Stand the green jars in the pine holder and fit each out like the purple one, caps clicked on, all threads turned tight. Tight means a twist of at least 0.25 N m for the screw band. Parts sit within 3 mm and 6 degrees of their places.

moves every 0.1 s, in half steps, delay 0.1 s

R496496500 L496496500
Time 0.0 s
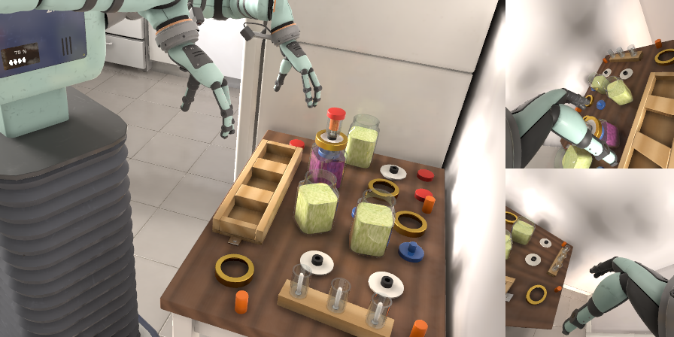C533 R489593429500600500573500432081t513490603i518589604m503590605e415538396 L532617508500600500427500568081t513510603i518411604m503411605e485591589

L488506502500502500500
L474522504500508500500
L452546510500516500500
L433570515500524500500
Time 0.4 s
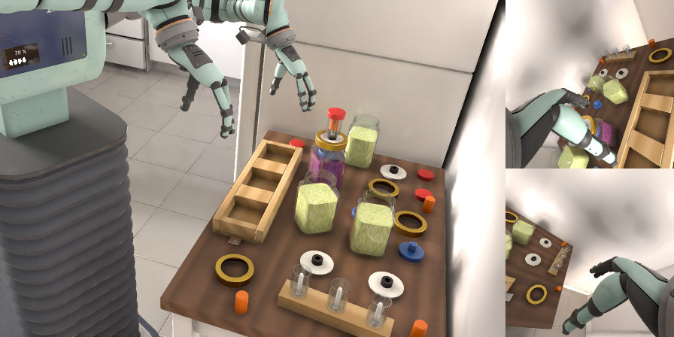C533 R489593429500600500574500432081t513490603i518589604m503590605e415538396 L528621508500600500430500571081t513510603i518411604m503411605e483594589

L418588520500528500500
L413602522500528500500e392578514
R498498499 L416612524500526500500e385572506
L423616524500524500500e387556501
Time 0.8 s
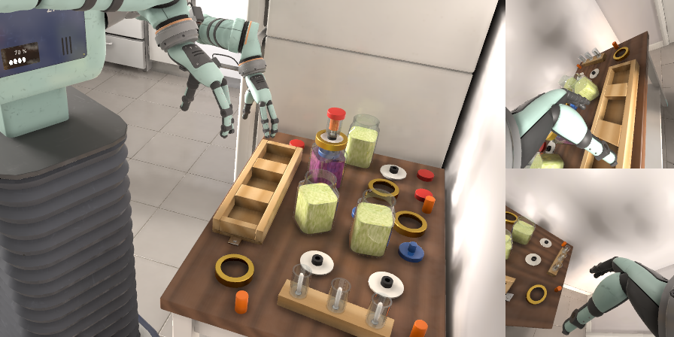C533 R489593429500600500574500432081t513490603i518589604m503590605e415538396 L511643513500600500446500584081t513510603i518411604m503411605e463609593

L427618524500522500500e394540495
L430618523500522500500e404528491
L431620525502520501500e420518489
L432622528502520501500e436512488
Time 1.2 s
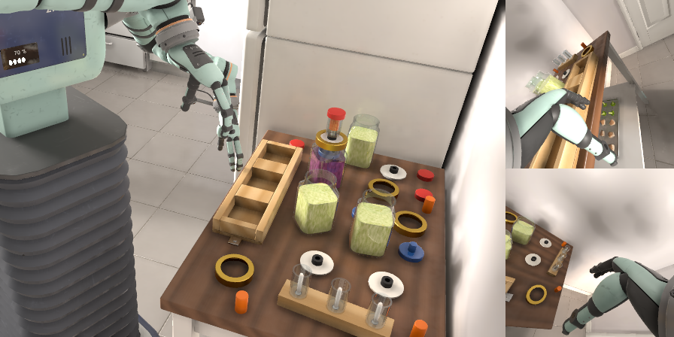C533 R489593429500600500574500432081t513490603i518589604m503590605e415538396 L495670518500600499461501592081t513510603i518411604m503411605e439619592

L433620526500520500500e449510487
L431620525500520500500e465512485
L431620525501520498500e478514484
L433620526501520498500e489518480
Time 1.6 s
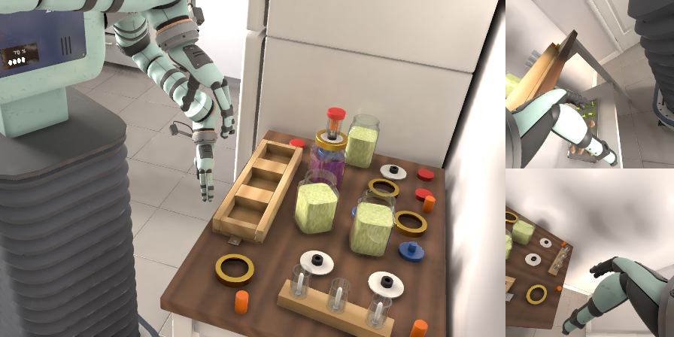C533 R489593429500600500574500432081t513490603i518589604m503590605e416538396 L480698524500600499475501597081t513510603i518411604m503411605e427622589

L433620526502520501500e497526475
L433620526502520501500e499534465
L435618527501520498500e498542452
L436616528503520499500e498548438
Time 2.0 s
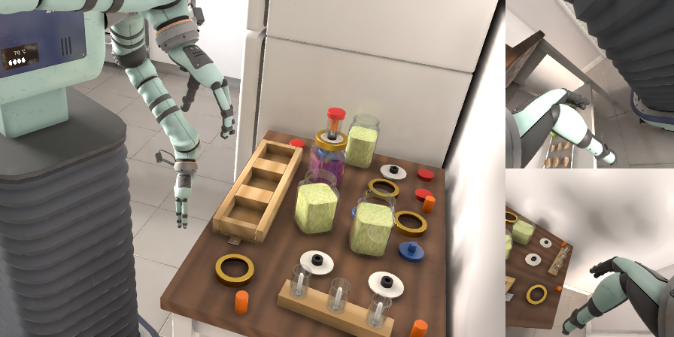C533 R489593429500600500574500432081t513490603i518589604m503590605e416538396 L465726530500600499489501599081t513510603i518411604m503411605e425628583

L441604523503518499500
L449586518503516499500
L461566516502512501500
L473544513502508501500
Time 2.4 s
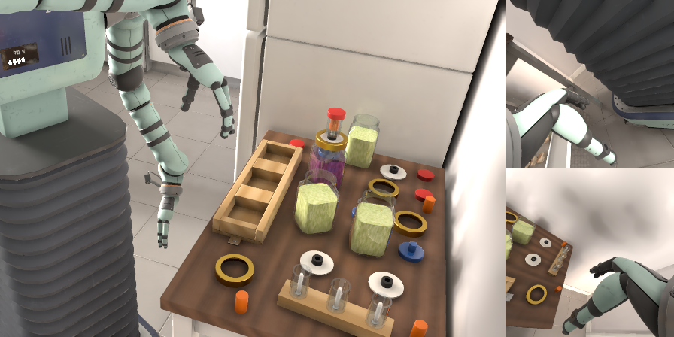C533 R489593429500600500574500432081t513490603i518589604m503590605e416538396 L453748534500600499501501600081t513510603i518411604m503411605e426638569

L484524506
L494508504503502499500
R496496500
L498496499
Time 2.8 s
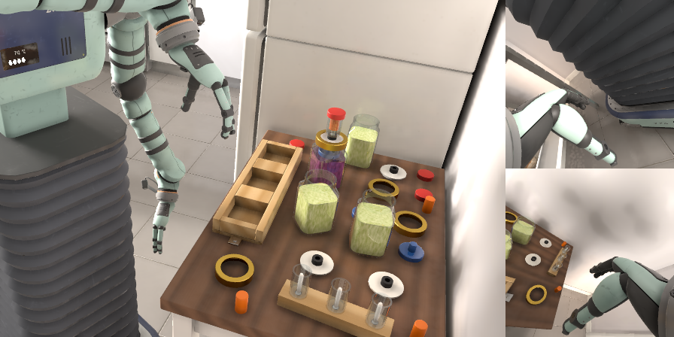C533 R489593429500600500574500432081t513490603i518589604m503590605e416538396 L451753536500600500504500600081t513510603i518411604m503411605e428642562

L498496499
hold
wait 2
L497494501
hold
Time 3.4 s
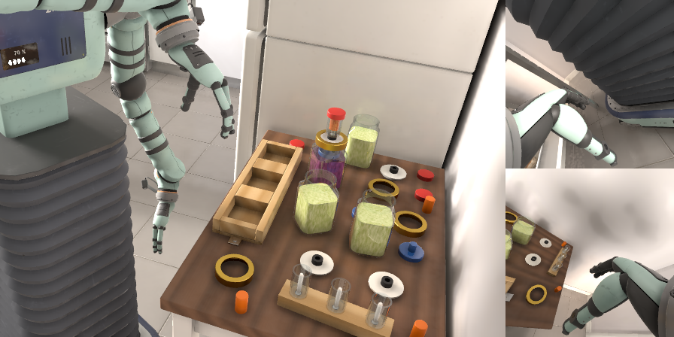C533 R489593429500600500574500432081t513490603i518589604m503590605e416538396 L451753536500600500504500600081t513510603i518411604m503411605e428642562

hold
R494496500 L498496499
R479498498
R460498496
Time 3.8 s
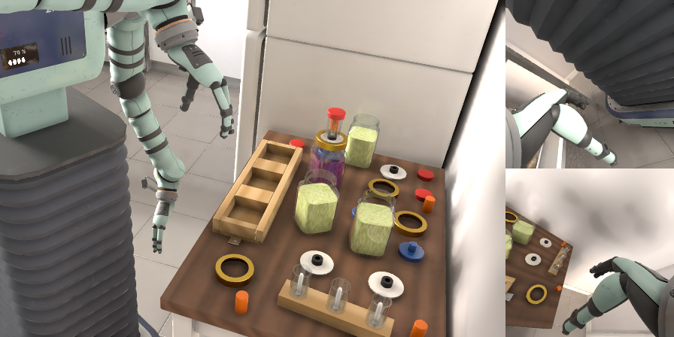C533 R488593429500600500574500432081t513490603i518589604m503590605e415538396 L451752536500600500504500600081t513510603i518411604m503411605e428642563

R434496492
R413494490
R411496491500500500500
R423498492
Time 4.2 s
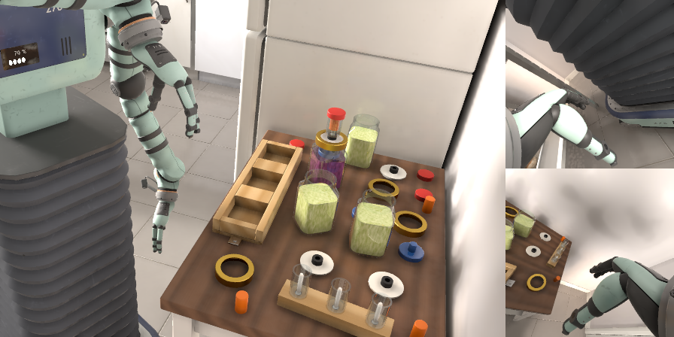C533 R473593428501600500574500432081t513490603i518589604m503590605e408535390 L451752536500600500504500600081t513510603i518411604m503411605e428641563

R442498493
R462498497
R481498499
hold
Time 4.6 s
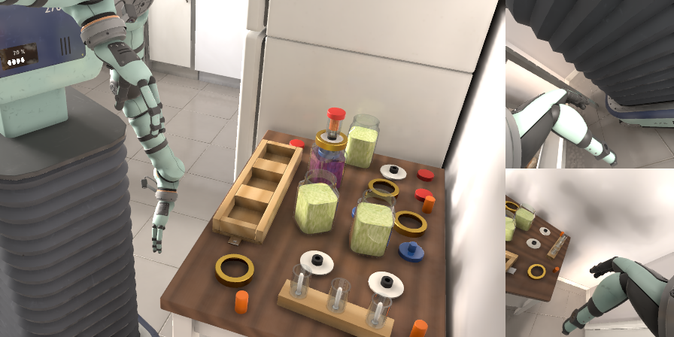C533 R463593426501600500574500432081t513490603i518589604m503590605e400533385 L451752536500600500504500600081t513510603i518411604m503411605e428641563

hold
hold
hold
R496496500
R496494500
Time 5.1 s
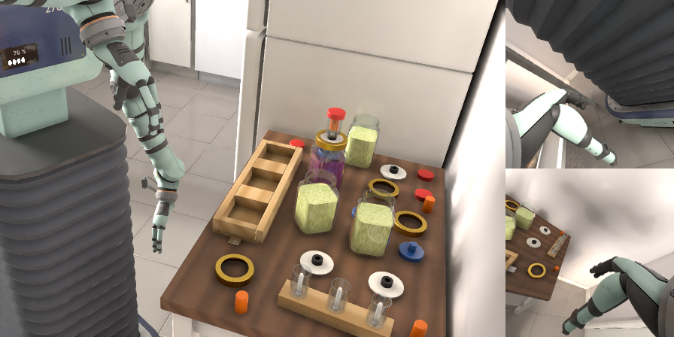C533 R462593426500600500574500432081t513490603i518589604m503590605e399533385 L451752536500600500504500600081t513510603i518411604m503411605e428641563

hold
hold
hold
B501502503
B502507510
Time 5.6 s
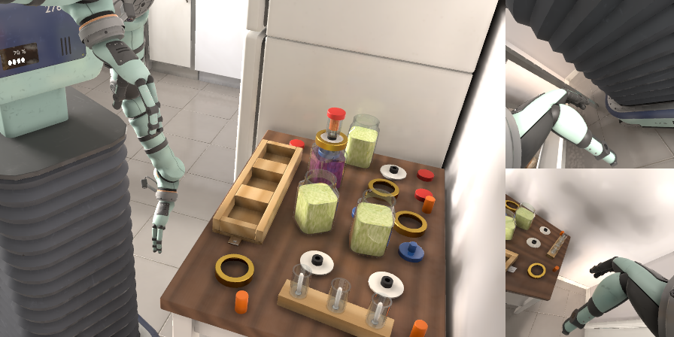C533 R462593426500600500574500432081t513490603i518589604m503590605e399533385 L451752536500600500504500600081t513510603i518411604m503411605e428641563

B504514521
B506521532
B507528543
B509535552
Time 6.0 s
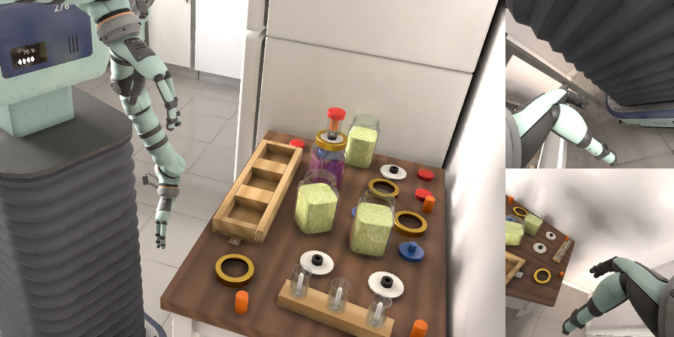C533 R470592433501600500578500437081t513490603i518589604m503590605e411533388 L452752542501600500498500600081t513510603i518411604m503411605e428641568

B510540560
B511544566
B511548571
B512550574
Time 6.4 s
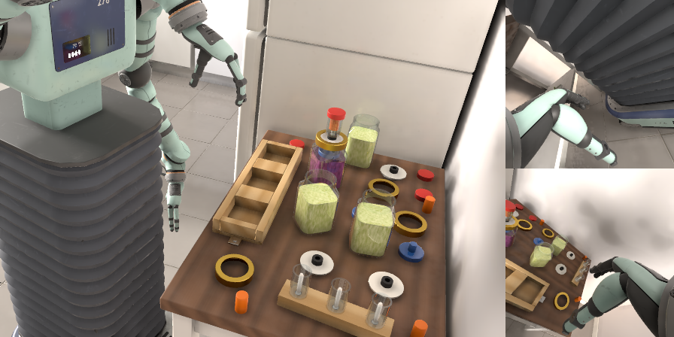C533 R495593459500600500588500452081t513490603i518589604m503590605e444533404 L458752562500600500480500598081t513510603i518411604m503411605e429641584

B512551576
B512551576
B512551575
B511548571
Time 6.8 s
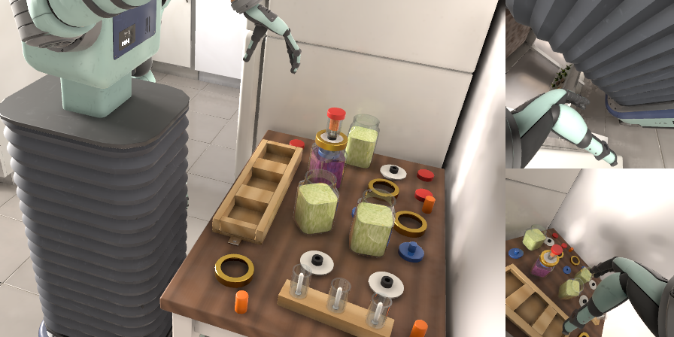C533 R519593498500600500596500474081t513490603i518589604m503590605e481533432 L458752590500600500458500591081t513510603i518411604m503411605e425641603

B510545566
B510540560
B509535552
L499496497500500500500 B507528543
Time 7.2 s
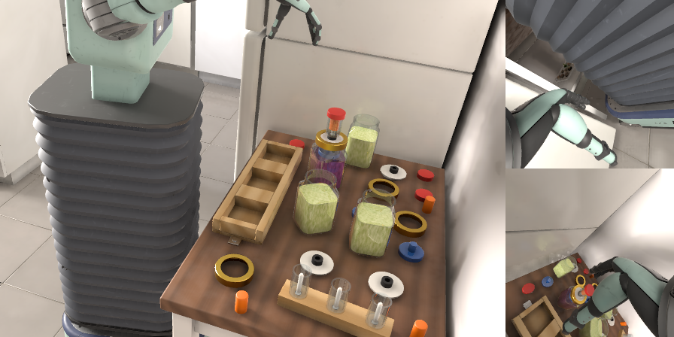C533 R531593537500600500600500494081t513490603i518589604m503590605e508533464 L453752614500600500440500580081t513510603i518411604m503411605e418641620

B506521533
B504515522
B502508511
hold
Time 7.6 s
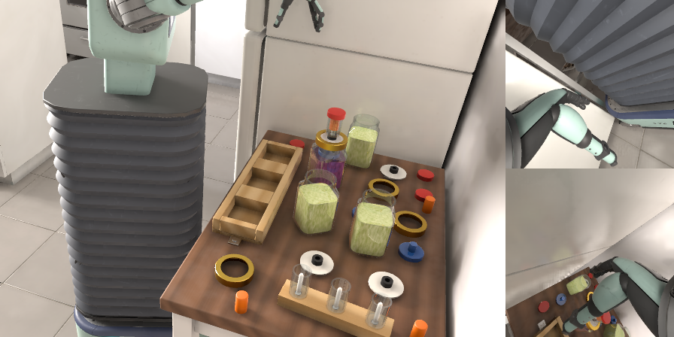C533 R534593556500600500600500504081t513490603i518589604m503590605e519533482 L449752624500600499432500574081t513510603i518411604m503411605e413641628

hold
hold
hold
hold
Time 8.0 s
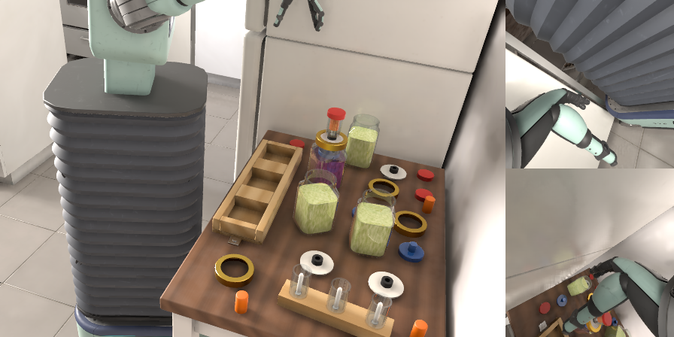C533 R534593557500600500600500505081t513490603i518589604m503590605e520533483 L448752625500600500432500573081t513510603i518411604m503411605e412641628

R499496502
L498496499
Re499504497 Le486502503
Re499508497 L501496498e479506504
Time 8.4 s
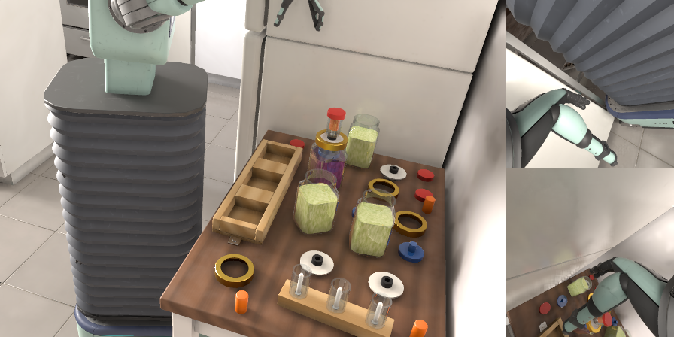C533 R534593558500600500600500505081t513490603i518589604m503590605e520533483 L448752626500600500431500573081t513510603i518411604m503411605e412641628

R497494497e497510497 Le474508504
Re497510497 Le471508507
Re499516497 L500496500e468510508
Re499518497 Le468510508
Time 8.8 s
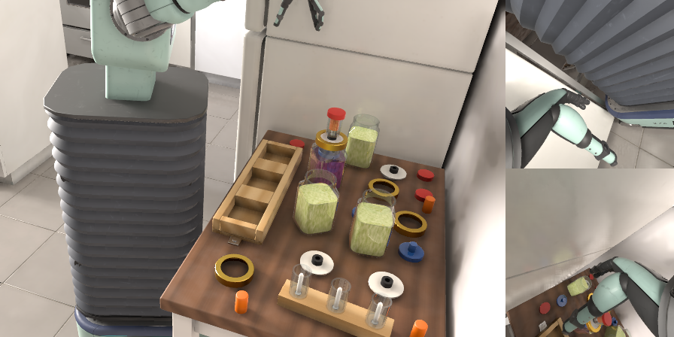C533 R534592557500600500600500505081t513490603i518589604m503590605e520535482 L448752625500600500432500573081t513510603i518411604m503411605e407643629

Re497518497 Le470510509
Re497518497 Le472510510
Re499520497 Le474510511
Re498522499 Le476510510
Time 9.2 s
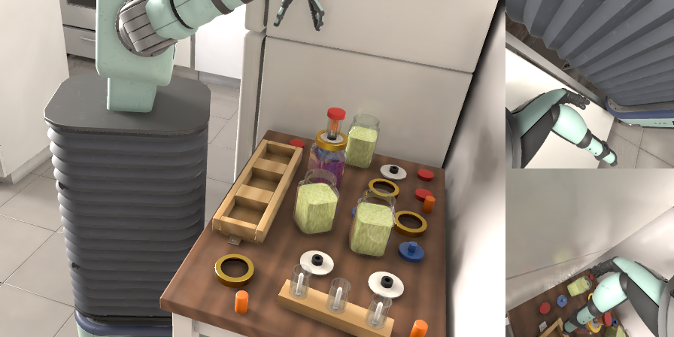C533 R534592557500600500600500505081t513490603i518589604m503590605e519540482 L448752625500600500431500573081t513510603i518411604m503411605e401645632

Re498522499 Le478510510
Re498524499 Le481510509
Re500524500 Le482510508
Re500522500 Le486508507
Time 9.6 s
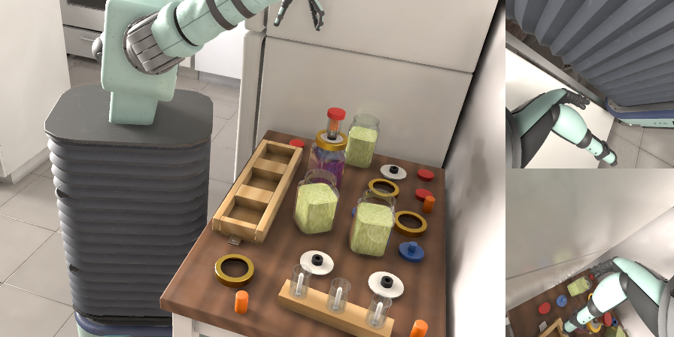C533 R534592557500600500600500505081t513490603i518589604m503590605e519545481 L448752625500600500432500573081t513510603i518411604m503411605e396648634

R498498499e500520500 L498498499e489506506
Re500518500 Le491506505
Re500514500 Le494504504
R499498497e500510500 Le495504502
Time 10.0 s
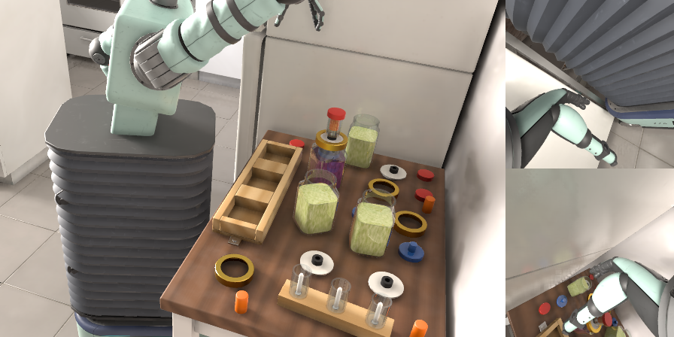C533 R534593557500600500600500505081t513490603i518589604m503590605e519549481 L448752625500600500432500573081t513510603i518411604m503411605e393649636

Re500508500
hold
hold
hold
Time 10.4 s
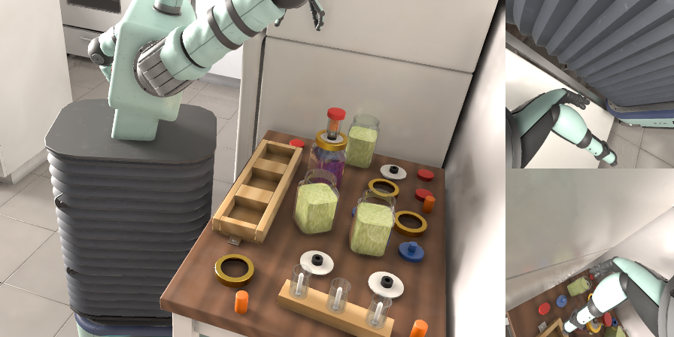C533 R534592557500600500600500505081t513490603i518589604m503590605e519551481 L448752626500600500432500573081t513510603i518411604m503411605e392650636

hold
R512512492
R530528484500502500500
R553548477500504500500
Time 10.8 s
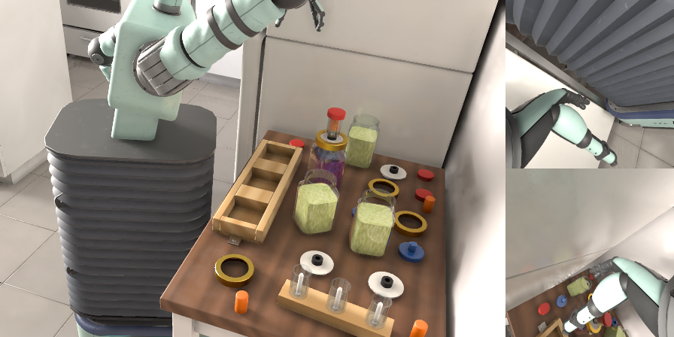C533 R535593557500600500600500505081t513490603i518589604m503590605e519552481 L448752626500600500432500573081t513510603i518411604m503411605e392650636

R569564470500504500500
R577572465500506500500
R582574465
R582574465501504498500
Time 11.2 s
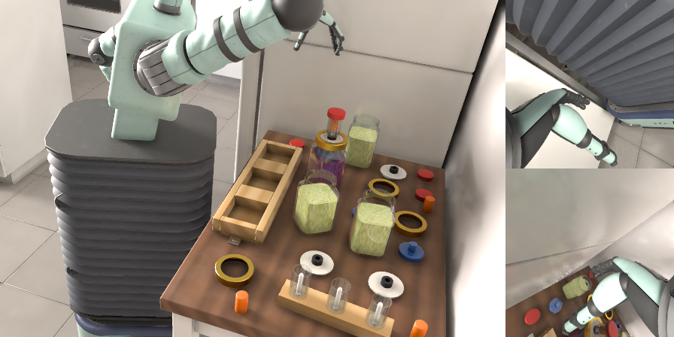C533 R550607551499600500600501502081t513490603i518589604m503590605e525561475 L448752625500600500432500573081t513510603i518411604m503411605e392650636

R582574465501506498500
R584576464501506498500
R582576465501506498500
R574566468e517556490
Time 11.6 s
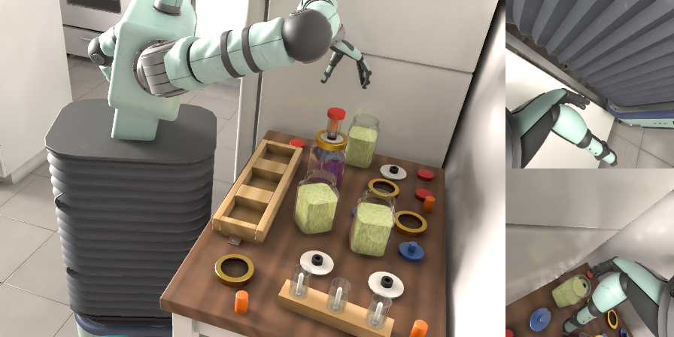C533 R569624543499600500600501498081t513490603i518589604m503590605e530573471 L448752625500600500432500573081t513510603i518411604m503411605e392650636

R563556474501504498500e516552494
R545540480
R528524486
R511512494 L496500498
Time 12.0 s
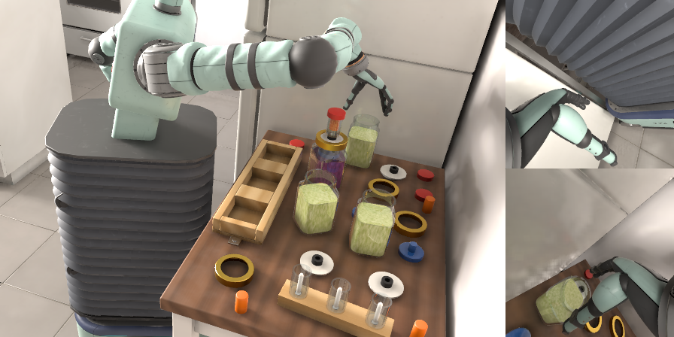C533 R583637538499600500600501495081t513490603i518589604m503590605e533583469 L448752625500600500432500573081t513510603i518411604m503411605e392650636

hold
R500498500
hold
R498500499t500502501i500498501m500497500
R496510498t500505501i500495501m500495500
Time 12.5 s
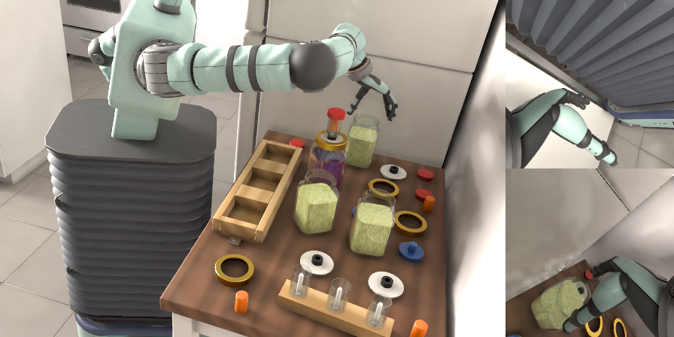C533 R585639537500600500600500495081t513490603i518589604m503590605e533584469 L448752625500600500432500573081t513510603i518411604m503411605e392650636

R494522500m500495500
R494528500t500506500i500494500m500495500
R498526499t500506500i500495500m500495500
R498514499t500506500i500495500m500495500
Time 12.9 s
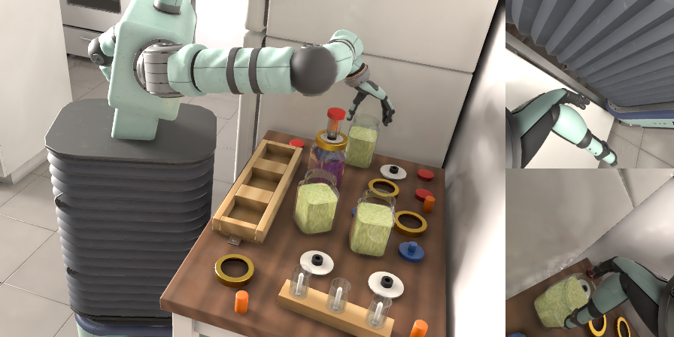C533 R584644537500600500600500495076t513495604i518583605m503584605e534586469 L448752625500600500432500573081t513510603i518411604m503411605e392650636

Rt500506500i500495500m500495500
Rt500506500i500495500m500495500
Rt500501500i500495500m500495500
Ri500495500m500495500
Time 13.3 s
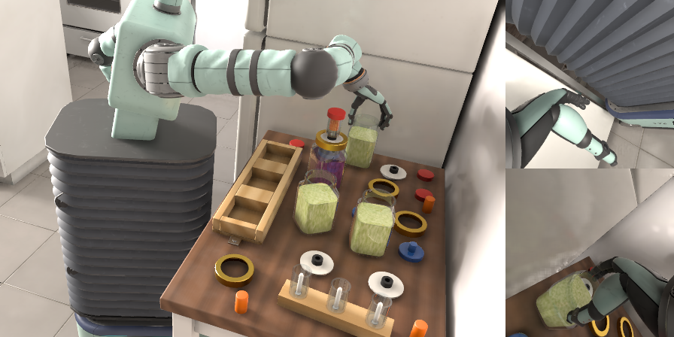C533 R584646537500600500600500495064t513501604i518577605m504578605e534588469 L448752625500600500432500573081t513510603i518411604m503411605e392650636

Ri500499500m500495500 L500498500
Ri500501500m500495500
Rt500502500i500499500m499500500
Rt500513501i500492500m500498500
Rt501524499i500485499m500494499
Rt501532497i499480498m501490498
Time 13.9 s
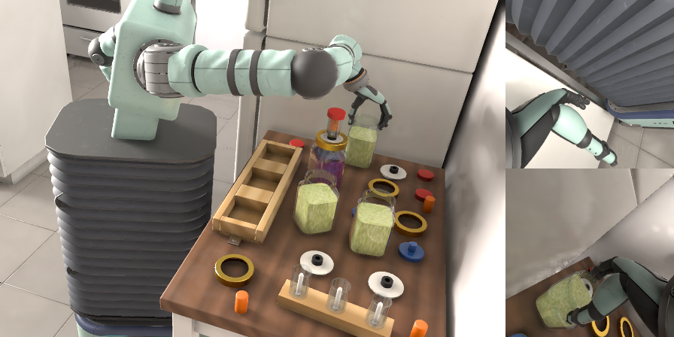C533 R584646537500600500600500495061t513501604i518575605m503574605e534588469 L448752625500600500432500573081t513510603i518411604m503411605e393650636

R498496499500502500500t501530497i499481499
R499484497t501530496i499480498m500489498
R497470497
R490448498501506498500
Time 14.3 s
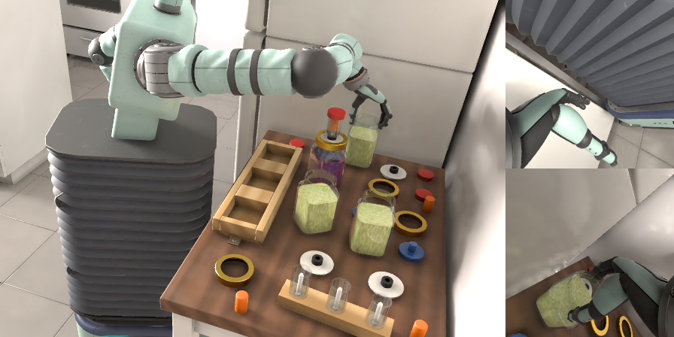C533 R584645537499600500600501494059t513502604i518574605m503573605e534587469 L448752625500600500432500573081t513510603i518411604m503411605e392650636

R478426495500514500500
R462414493500526500500
R448412489500538500500
R443410487498544499500
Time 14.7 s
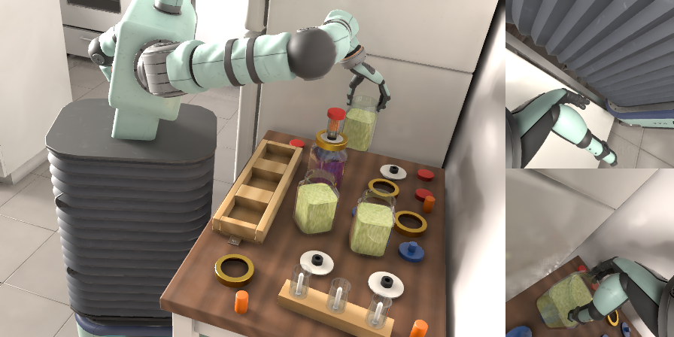C533 R580632536500600501599500483059t513502604i518574605m503573605e531578469 L448752625500600500432500573081t513510603i518411604m503411605e392650636

R443412487497546501500
R440426488499548502500
R438444487500550500500
R437460485500550500500
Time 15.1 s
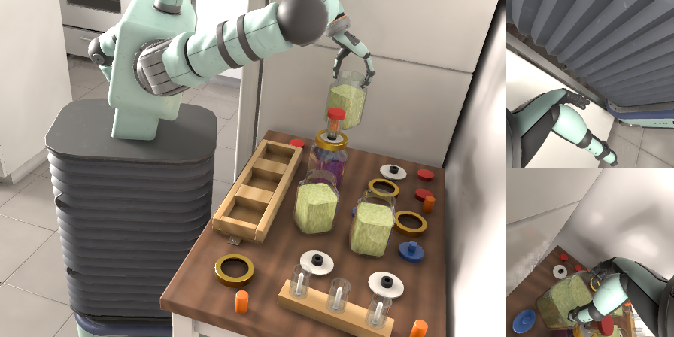C533 R566614533500600501585500447059t513502604i518574605m503573605e526564473 L448752625500600500432500573081t513510603i518411604m503411605e392650636

R435476484499550502500
R434486486499552502500
R434492486499552502500
R435500484497550501500
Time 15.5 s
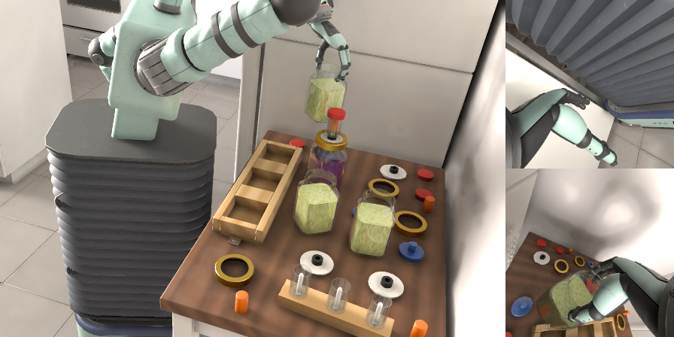C533 R552610530500600501558501419059t513502604i518574605m503573605e522557477 L448752625500600500432500573081t513510603i518411604m503411605e393650636

R435508484497550501500
R437522485499550502500e502502510
R441536486500546500500e508508508
R451552488500538500500e519524506
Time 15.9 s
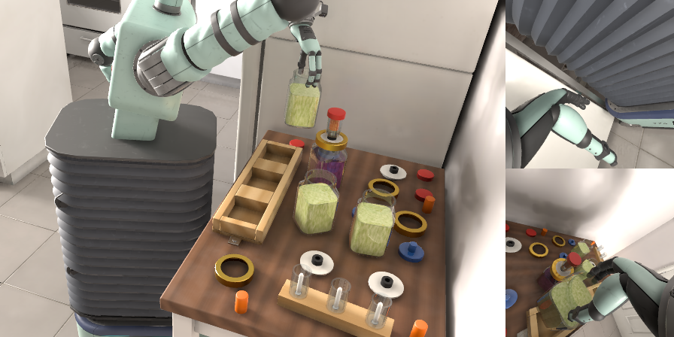C533 R539615527500600500524500403059t513502604i518574605m503573605e522556479 L448752625500600500432500573081t513510603i518411604m503411605e392650636

R459562489499532502500e532544502
R467560491499526502500e535554499
R474548494500520500500e529548499
R481534494502514501500e519538501
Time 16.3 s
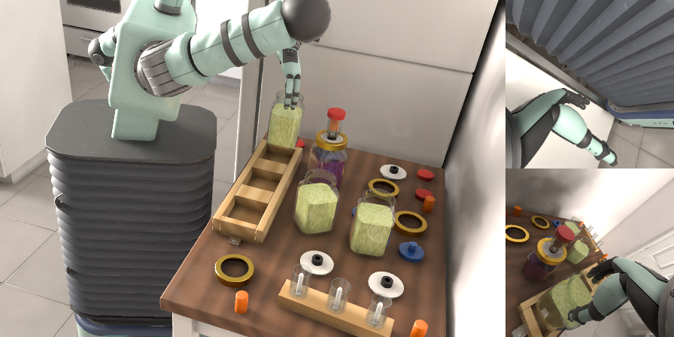C533 R532627525500600500504500400059t513502604i518574605m503573605e528564479 L448752625500600500432500573081t513510603i518411604m503411605e392650636

R486522496502508501500e511524500
Ri498480498m502489499
R496496498
hold
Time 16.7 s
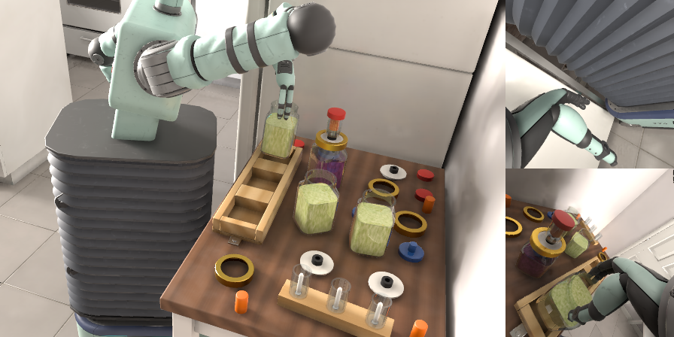C533 R529634524500600500497500400059t513502604i518574605m503573605e531570479 L448752625500600500432500573081t513510603i518411604m503411605e392650636

hold
R496496500500498500500
R495500502500496500500
R495508502
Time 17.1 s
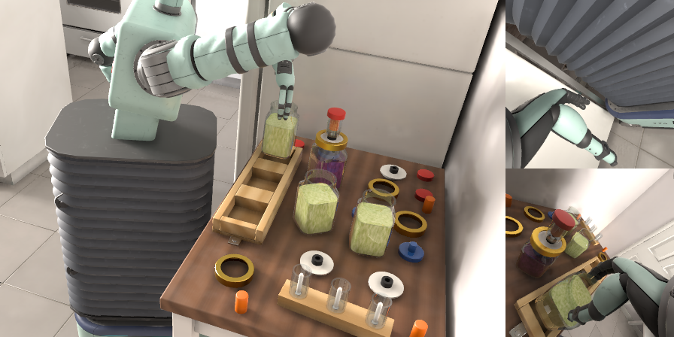C533 R529634524500600500498500400059t513502604i517574605m504573605e531570479 L448752625500600500432500573081t513510603i518411604m503411605e392650636

R496518500
R498524499
R498526499
R496524498
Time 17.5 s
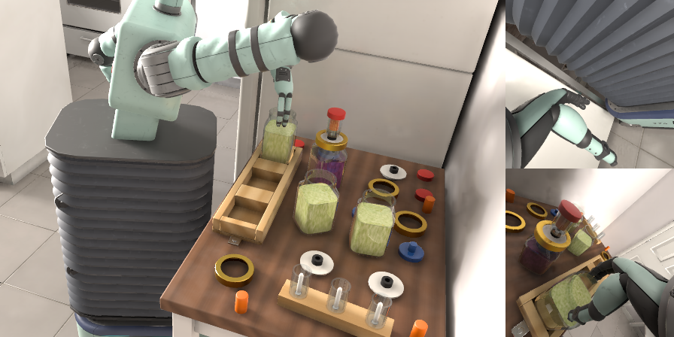C533 R529640525500600500498500400059t513502604i517574605m504573605e533574480 L448752625500600500432500573081t513510603i518411604m503411605e392650636

R496520498500502500500
R498508499500514500500
R498498499500524500500
R498496499500518500500
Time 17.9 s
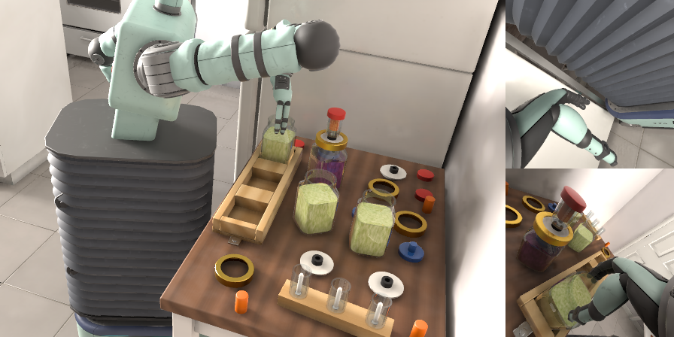C533 R528644525500600500491500400059t512502604i517574605m504574605e535578481 L448752625500600500432500573081t513510603i518411604m503411605e392650636

Rt504530497
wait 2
R498500499t504523499i499485499m500491499
Rt501508500i500495500m500497500
Rt500499500i500501500m500501500
Rt500499500i500501500
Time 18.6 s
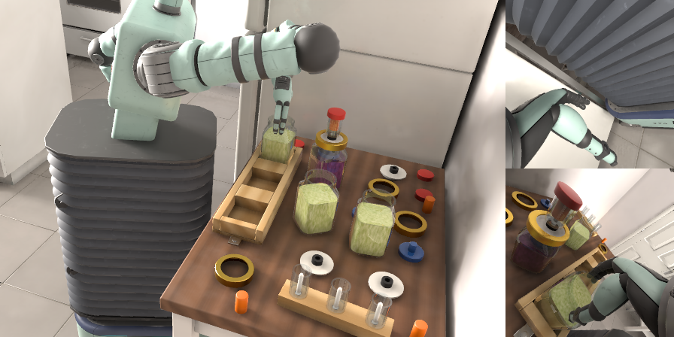C533 R528644525500600500486500401060t511502604i518574605m504574606e535580480 L448752625500600500432500573081t513510603i518411604m503411605e392650636

Rt500498500i500502500m500502500
R498494499t500498500i500502500m500502500
R498482499t500495500i500506500m500506500
R500468496t501492500i500510500m500511500
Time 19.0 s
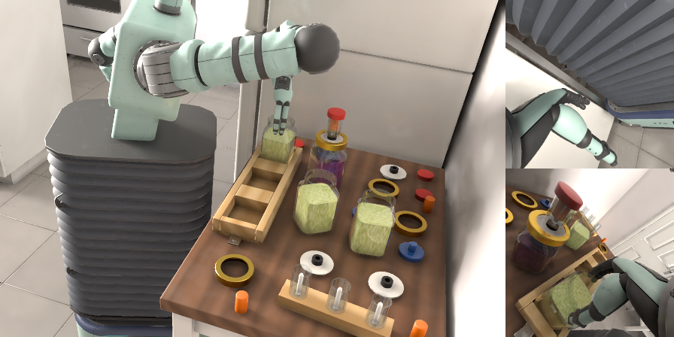C533 R528644525500600500486500401065t510499604i518577605m504576606e535580480 L448752625500600500432500573081t513510603i518411604m503411605e392650636

R507448483500504500500t502491499m500512500
R518434466500510500500i500507499
R536434439500520500500
R552442411498528499500
